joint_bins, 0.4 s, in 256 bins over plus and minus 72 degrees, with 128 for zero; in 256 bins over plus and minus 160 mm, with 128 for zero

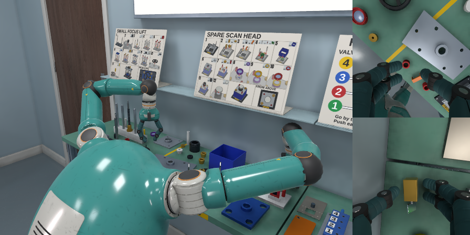R joints 124 79 -87 81 -90 83 20, 641 -384 27, 17 -15 -97, -97 -17 -14, 36, tips 0 -27 145, 12 26 146, -12 26 146. L joints 151 86 -82 129 -55 95 31, 366 191 154, -1 0 -100, 70 -72 0, 28, tips 0 23 145, 12 -22 147, -12 -22 147. Torso joints 278. Base. Camera -410 -595 651, 73 59 -34, 63 -77 0

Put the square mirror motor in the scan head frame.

128 128 128 128 128 128 128 57 128 132 128 128 125 128 128 125 128 128 128 128 128 128 128 128 56 128 128 128 128 128 128 128 128 128 128 128 128 128
